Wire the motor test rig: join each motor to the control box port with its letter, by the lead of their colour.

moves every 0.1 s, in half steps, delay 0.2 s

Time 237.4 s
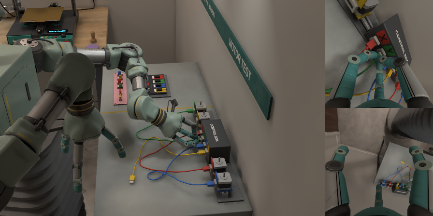C533 R454655429500600500514500599142t500418647i571541647m429541647e419621374 L527717530579561509561421507003t500500642i513495645m487495645e467667593

L508502504
L509504503
L509506503
L509504503
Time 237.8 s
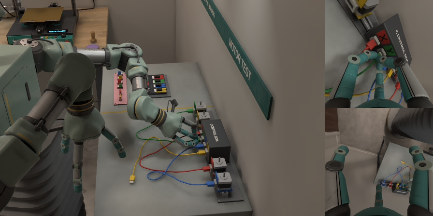C533 R454655429500600500514500599142t500418647i571541647m429541647e419621374 L527717530579561509561421507003t500500642i513495645m487495645e467667593

L508498504
L508492504
hold
L508494504
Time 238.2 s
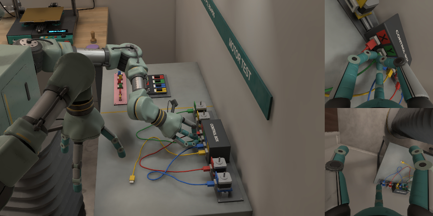C533 R454655429500600500514500599142t500418647i571541647m429541647e419621374 L527717530579561509560421507003t500500642i513495645m487495645e467668593

L508500504
L508506504
hold
hold
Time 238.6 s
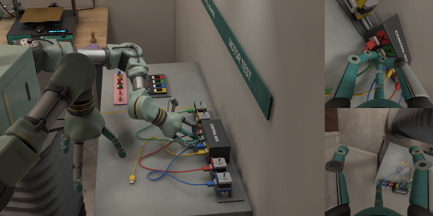C533 R454655429500600500514500599142t500418647i571541647m429541647e419621374 L528716530579561509561421507003t500500642i513495645m487495645e467667593

L508498504
L508494504
L508492504
L508494504
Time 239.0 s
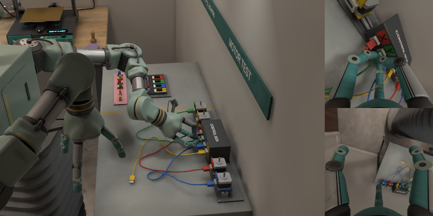C533 R454655429500600500514500599142t500418647i571541647m429541647e419621374 L528717530579561509560421507003t500500642i513495645m487495645e467668593

L508500504
L508506504
hold
hold
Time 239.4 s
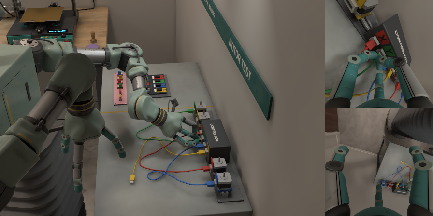C533 R454655429500600500514500599142t500418647i571541647m429541647e419621374 L528716530579561509561421507003t500500642i513495645m487495645e467667593

L508500504
L508494504
hold
hold
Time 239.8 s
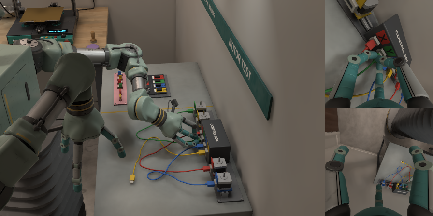C533 R454655429500600500514500599142t500418647i571541647m429541647e419621374 L528717530579561509560421507003t500500642i513495645m487495645e467668593

L508496504
L508500504
hold
hold
hold
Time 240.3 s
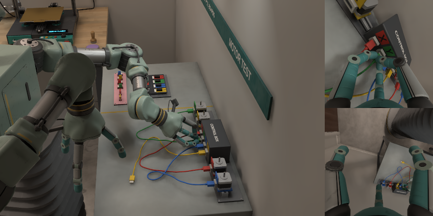C533 R454655429500600500514500599142t500418647i571541647m429541647e419621374 L528716530579561509561421507003t500499642i513496645m487495645e467667593

L508504504
L507506502i481505490
L505506503
Li481505490
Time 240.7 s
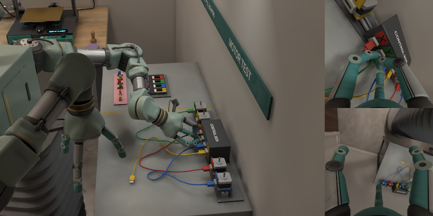C533 R455655429500600500514500599142t500418647i571541647m429541647e419621374 L528716531579561509560421507002t500498641i512498644m488497645e467667593

L505500503
L505494503
hold
hold
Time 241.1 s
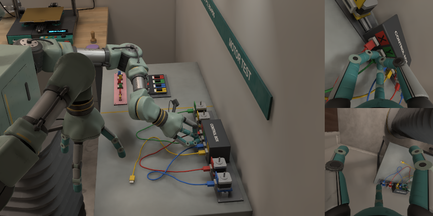C533 R454655429500600500514500599142t500418647i571541647m429541647e419621374 L528717531579561509560420507002t500498641i512499644m488498644e467667593

L503502503
L503508503
hold
hold
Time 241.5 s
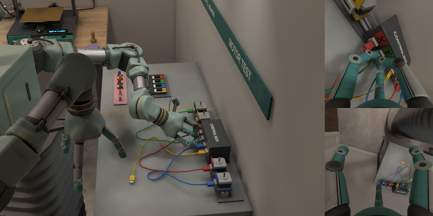C533 R455655429500600500514500599142t500418647i571541647m429541647e419621374 L529716531579561509561421507002t500498641i513499645m489497645e467667593

L505502503
L505496503
hold
hold
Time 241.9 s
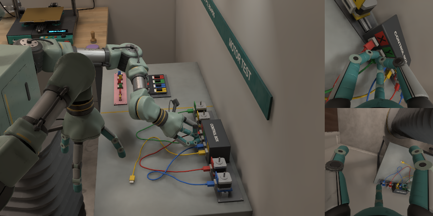C533 R454655429500600500514500599142t500418647i571541647m429541647e419621374 L529716531579561509560420507002t500498641i512500644m488498644e467667593

L503502503
L503508503
hold
hold
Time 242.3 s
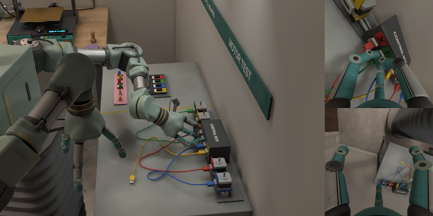C533 R455655429500600500514500599142t500418647i571541647m429541647e419621374 L529716531579561509560421507002t500498641i513500645m489497644e467667593

L503502503m518506490
L503496503
hold
hold
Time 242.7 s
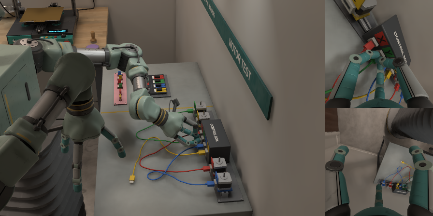C533 R454655429500600500514500599142t500418647i571541647m429541647e419621374 L529716531579560509560420507002t500498641i512500644m489498644e467667593

L503500503
L503502503
hold
hold
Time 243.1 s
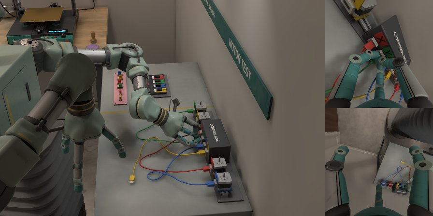C533 R455655429500600500514500599142t500418647i571541647m429541647e419621374 L529716531579561509560421507002t500497641i512500645m488497645e467667593

hold
L498498501t500496498i482504490
L494494500t500502500i486501493m513504493
L485490499t500513504i496495499m503498499
L477484499t500520506i503491502m496494502
L460472499499504504500t500519506i506493502m495493502
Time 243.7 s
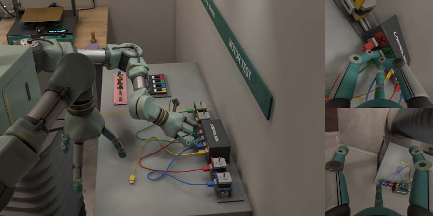C533 R455655429500600500514500599142t500418647i571541647m429541647e419621374 L529716531579561509560421507002t500498641i512500645m488498645e467667593

L449464498499508509500i505493502e498470520
L449464498499508509500i503496501
L458472499t500501500i500498500
hold
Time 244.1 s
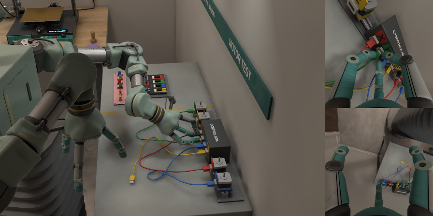C533 R455655429500600500514500599142t500418647i571541647m429541647e419621374 L524713530578562508562422506019t500518647i516492646m485492646e467665594

L485492501501500502500
hold
hold
hold
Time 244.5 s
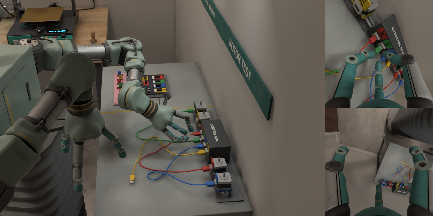C533 R455655429500600500514500599142t500418647i571541647m429541647e419621374 L519710530577564506564423505022t500519647i517490646m483491647e467663596

L498496501
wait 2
L513518502t500501500i501500500m499499500
L528538503
L535548505t500501500
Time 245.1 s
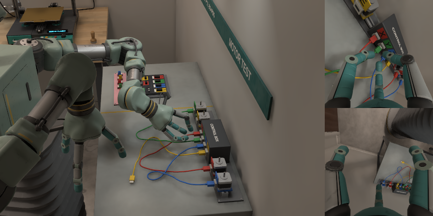C533 R455655429500600500514500599142t500418647i571541647m429541647e419621374 L519710530576564506564423505022t500519647i517490646m483491647e467662596

L531542504
L520526502
L509516501
hold
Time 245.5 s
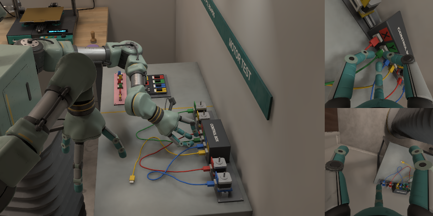C533 R455655429500600500514500599142t500418647i571541647m429541647e419621374 L524717530576564506564424505024t500520647i517490647m483490647e467666595

hold
hold
hold
Lt500495500i496502500m504502500
hold
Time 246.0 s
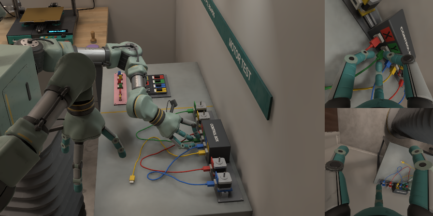C533 R455655429500600500514500599142t500418647i571541647m429541647e419621374 L525718530576564506564424505024t500520647i517490646m483490646e467667595

Lt500495500i496502500m504502500
Lt500495500i496503500m504502500
Lt500495500i496503500m504502500
Lt500500499i495503500m504503500
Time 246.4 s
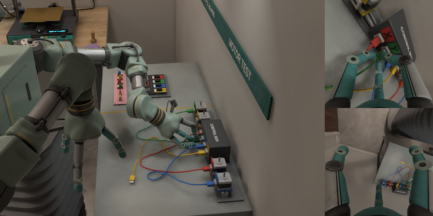C533 R455655429500600500514500599142t500418647i571541647m429541647e419621374 L525718531576564506564424505015t500515647i514492647m486492647e467667595

Lt500498499i498501499m501501499
Lt500494498i494504497m506504497
Lt500492497i492505495m508505495
hold
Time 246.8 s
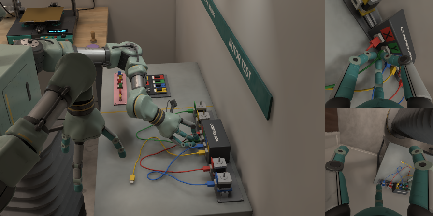C533 R455655429500600500514500599142t500418647i571541647m429541647e419621374 L525718530576564506564424505011t500513647i512493647m488493647e467667595

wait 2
L503496501
L507492502
L511488503
L518486503
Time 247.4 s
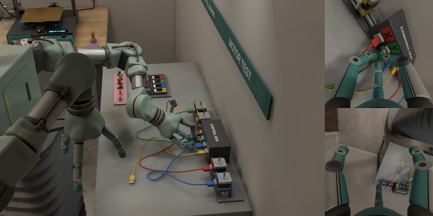C533 R455655429500600500514500599142t500418647i571541647m429541647e419621374 L525718530576564506564423505005t500510646i510493646m491494645e467667595

L520486504
L520488504
L520492504
Lt500499500
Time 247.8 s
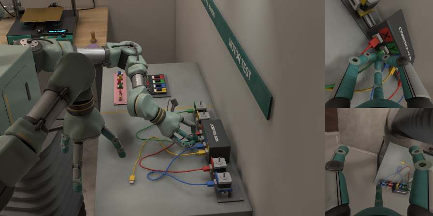C533 R454655429500600500514500599142t500418647i571541647m429541647e419621374 L526717530576565506565424505006t500507644i510491646m491492645e467666595

L518494504
hold
hold
L519492506
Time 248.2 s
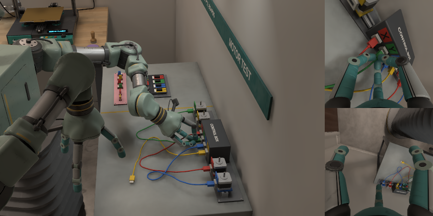C533 R454655429500600500514500599142t500418647i571541647m429541647e419621374 L526717530575566506565425505006t500506644i510489646m491491646e467666594

hold
L521492506
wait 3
L522494508
L523494507
hold
L523492507
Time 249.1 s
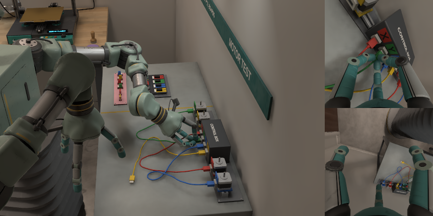C533 R454655429500600500514500599142t500418647i571541647m429541647e419621374 L526717530575566506566425505007t500505644i510488646m492489646e467665594

hold
hold
L525494506
hold
L528492508
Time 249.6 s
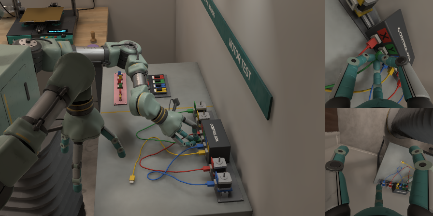C533 R454655429500600500514500599142t500418647i571541647m429541647e419621374 L527717530575566505566425505008t500505644i510487646m492489645e467665594

hold
hold
hold
hold
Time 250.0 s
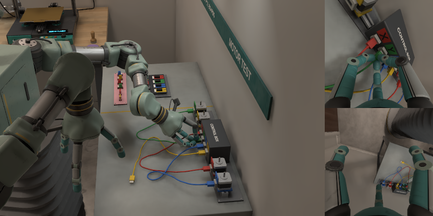C533 R454655429500600500514500599142t500418647i571541647m429541647e419621374 L527717530575566505566425505008t500505644i509487646m492488645e467665594

L520492508
L517490507
hold
hold
L515496506
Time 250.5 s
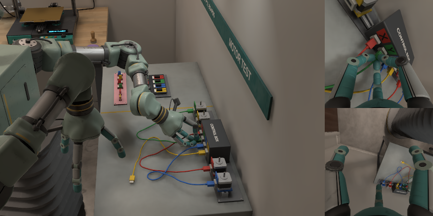C533 R454655429500600500514500599142t500418647i571541647m429541647e419621374 L527717530575566506566425505007t500505644i510487646m492489645e467665594

L515502506
hold
hold
L516494505
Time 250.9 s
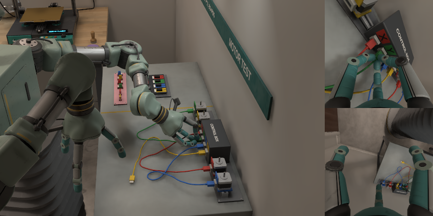C533 R454655429500600500514500599142t500418647i571541647m429541647e419621374 L527717530575566506566425505007t500506644i510488646m492490645e467665594

L516490505m504507498
L516488505
L516490505
L516496505
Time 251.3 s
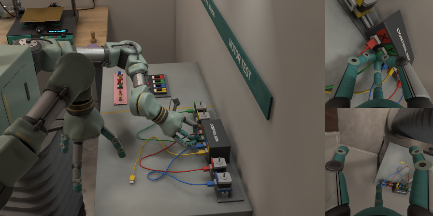C533 R454655429500600500514500599142t500418647i571541647m429541647e419621374 L527717530575566506566425505006t500506644i510489646m492490645e467665594

L516502505
hold
hold
L517498507
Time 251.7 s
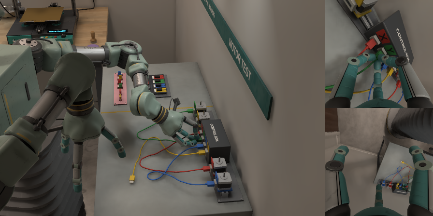C533 R454655429500600500514500599142t500418647i571541647m429541647e419621374 L527717530575566506566425505007t500506644i510488646m492490645e467665594

L517496507
hold
hold
hold
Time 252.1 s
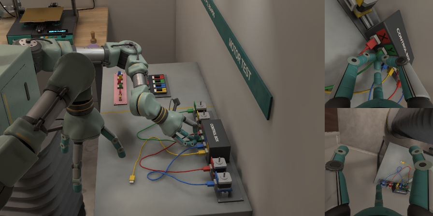C533 R454655429500600500514500599142t500418647i571541647m429541647e419621374 L527717530575566506565425505006t500506644i510489646m492491645e467666594

L511496503
L504498501
L500498500
L496498501
L494496502
L494496502t500498499i493507496m505506497
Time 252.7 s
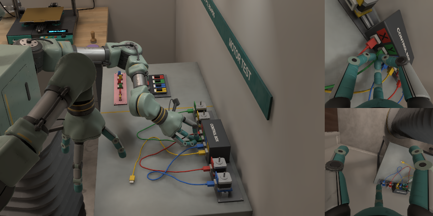C533 R455655429500600500514500599142t500418647i571541647m429541647e419621374 L527717530576565506565424505005t500507645i510491646m492492645e467666594

Lt500497498i492507495m506506496
Lt500495498i491508495m507507496
Lt500494497i490508494m508507495
Li489508493m510507494
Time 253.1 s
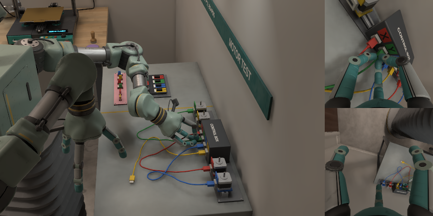C533 R455655429500600500514500599142t500418647i571541647m429541647e419621374 L526717530576565506564424505005t500508645i510492646m492493645e467666594

Lt500492496i487509492m511508493
hold
Lt500494497i488509493m510507494
Lt500501499i495505496m503503497
Lt500509501i503500499m495499500
Lt500511502i506498500m493497501
Lt500510502i507498501m492497502
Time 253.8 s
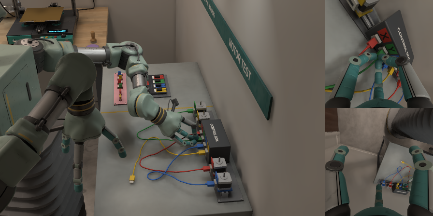C533 R455655429500600500514500599142t500418647i571541647m429541647e419621374 L526717530576565506564424505004t500507645i510492646m492494646e467666594

L496498499t500505501i506498501
L489498499t500501500i502499500m498499500
L481496500i501500500
L470486499
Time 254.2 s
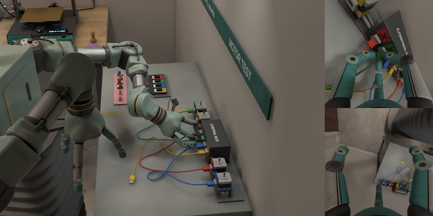C533 R455655429500600500514500599142t500418647i571541647m429541647e419621374 L526717530576564506564423505020t500519647i516491646m485491647e467666594

L460472499i500500501
L453452497
L450432496
L454418507
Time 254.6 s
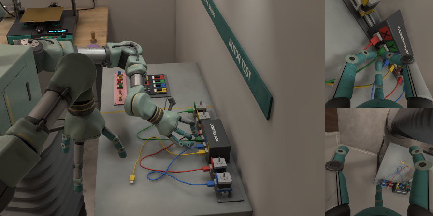C533 R455655429500600500514500599142t500418647i571541647m429541647e419621374 L523715530576564506564423505021t500518647i516491646m484491646e467666595

L464412525501498504500
L472414549502496506500
L478414573503496509500
L478414592503496508500
